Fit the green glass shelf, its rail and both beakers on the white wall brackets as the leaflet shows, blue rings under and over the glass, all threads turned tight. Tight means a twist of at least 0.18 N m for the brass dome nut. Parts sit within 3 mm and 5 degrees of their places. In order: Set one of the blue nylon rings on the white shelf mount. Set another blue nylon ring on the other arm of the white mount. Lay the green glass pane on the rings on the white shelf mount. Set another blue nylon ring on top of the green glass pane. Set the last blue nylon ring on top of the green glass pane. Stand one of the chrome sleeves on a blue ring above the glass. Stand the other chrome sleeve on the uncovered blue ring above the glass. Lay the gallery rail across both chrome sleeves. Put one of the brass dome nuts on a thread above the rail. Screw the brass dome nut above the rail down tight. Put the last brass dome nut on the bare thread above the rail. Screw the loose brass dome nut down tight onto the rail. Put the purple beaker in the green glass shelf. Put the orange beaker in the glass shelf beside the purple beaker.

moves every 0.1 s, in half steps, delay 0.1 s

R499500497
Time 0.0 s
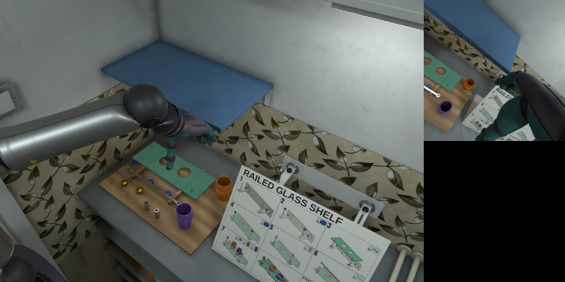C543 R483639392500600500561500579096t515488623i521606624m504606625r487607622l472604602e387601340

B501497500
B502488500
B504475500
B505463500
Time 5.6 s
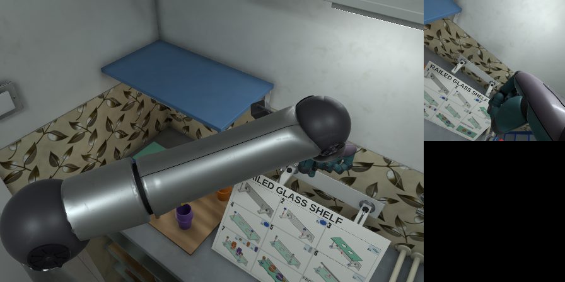C543 R547621357500600500561500579000t524547583i517553626m506544579r490540569l477538564e450583305

R492504506t498499498i500496499
R485512514l500500499
R471524528
R456538542500502500500
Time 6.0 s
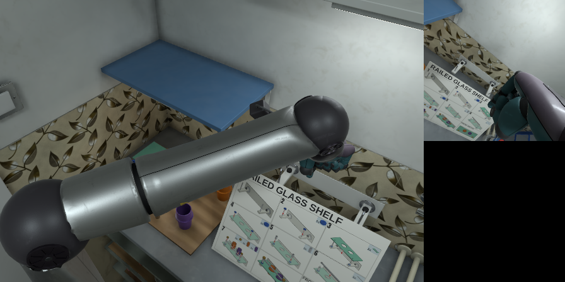C543 R546622358500600500561500579000t521545581i517549625m506544575r490540566l478538560e450583305

R439558557500504500500
R425574567500506500500
R417590571500508500500
R413596572
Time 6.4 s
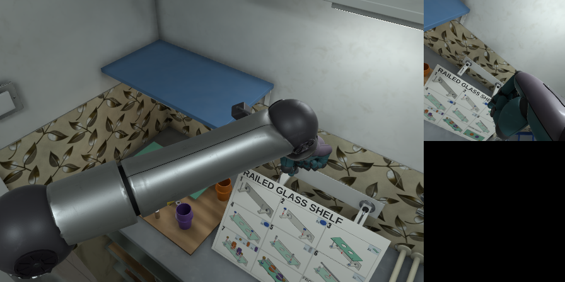C543 R538630366500600500562501578000t521545580i517548625m506544575r490540566l478539560e445583302

R411602569501506498500
R412604567
R409604569
R409602569
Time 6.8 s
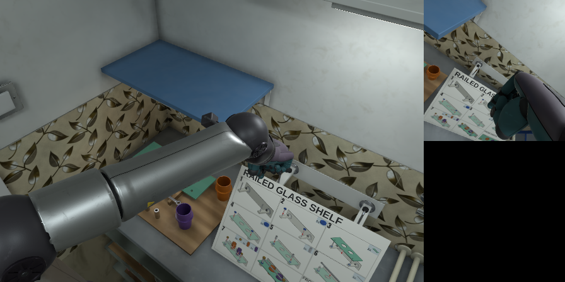C543 R525645377500600500565500576000t521545580i517548625m506544575r490540566l478539560e442583299

R409600571500498500500
R410598573500496500500
R409596575502494501500
R408594579502490501500
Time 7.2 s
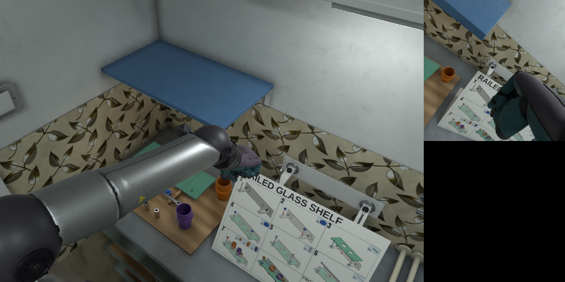C543 R512661388500600499565500576000t521545580i517548625m506544575r490540566l478539560e443583300

R407592581502488501500
R408588585500488500500
R409586588500486500500
R410582592502486501500
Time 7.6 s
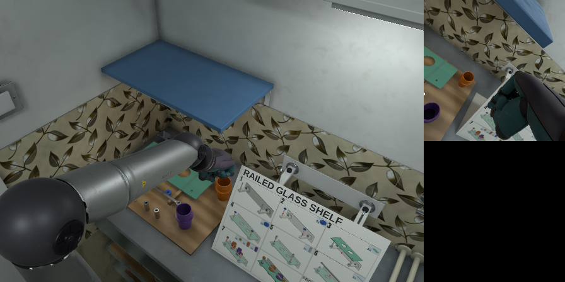C543 R498675401500600500561500579000t521545580i517548625m506544575r490540566l478539560e448583307

R409580594502486501500
R409578596502488501500
R411576597502490501500
R411576597502492501500
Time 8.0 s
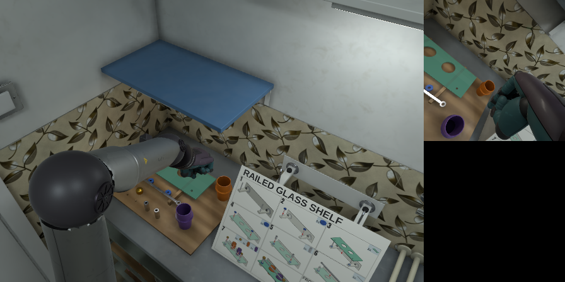C543 R484688415500600499555500583000t521545580i517548625m506544575r490540566l478539560e452585321

R412576597
R414576598
R416578598
R417580597501504498500
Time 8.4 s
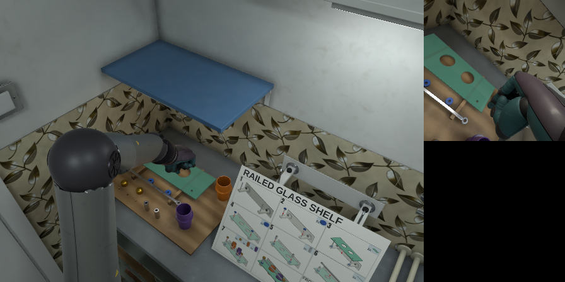C543 R471700431500600500552501585000t521545580i517548625m506544575r490540566l478539560e449591339

R419584595501508498500
R423588592501514498500
R434590577502516501500
R448588561502516501500
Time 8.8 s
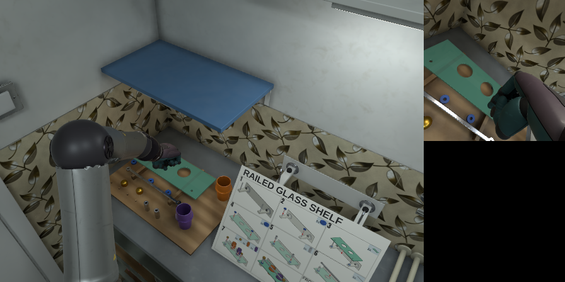C543 R458713446500600499555501584000t521545580i517548625m506544575r490540566l478539560e441602356

R466574537e459564558
R481554519e475546538
R494532506e487526521
R498516499e492514510
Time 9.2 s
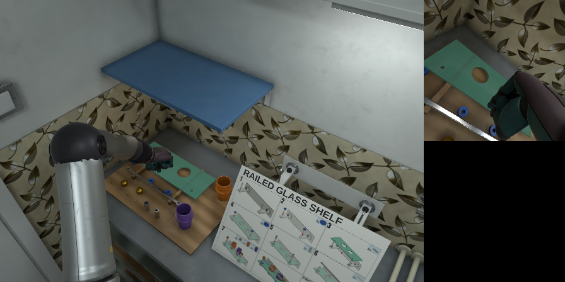C543 R452725454500600499560501580000t521545580i517548625m506544575r490540566l478539560e434612366

Re496506505
hold
hold
hold
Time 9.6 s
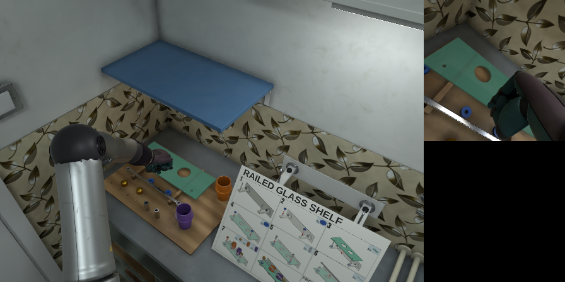C543 R451727455500600500561500580000t521545580i517548625m506544575r490540566l478539560e433614367

hold
hold
R499496496
R500496494
hold
R501498496
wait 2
R501506496
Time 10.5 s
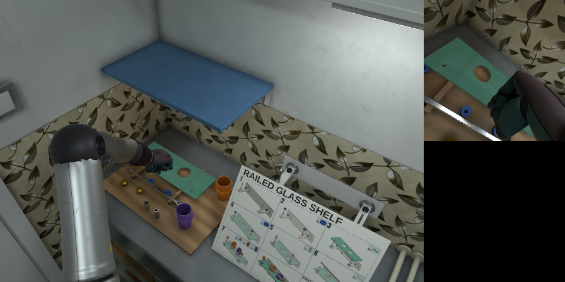C543 R452727454500600500561500580000t521545580i517548625m506544575r490540566l478539560e433613367

R501514496
R502526494
R502534494
R502534494
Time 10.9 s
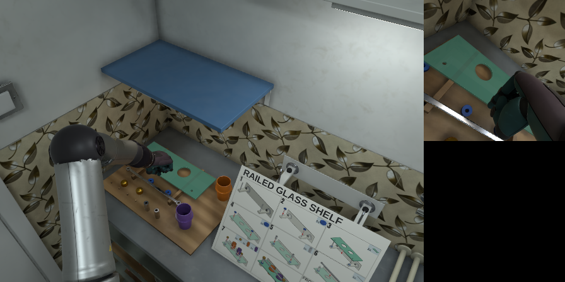C543 R452730454500600500561500579000t521545580i517548625m506544575r490540566l478539560e432614368

R503528497
R504518499
R509508505
R515502513
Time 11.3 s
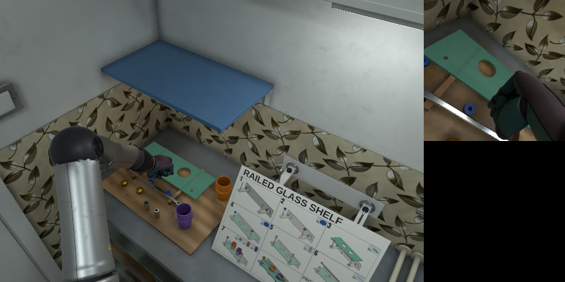C543 R452734454500600500561500580000t521545580i517548625m506544575r490540566l478539560e430617370

R522500522
R528498530
R529498533i499504501
R525498527
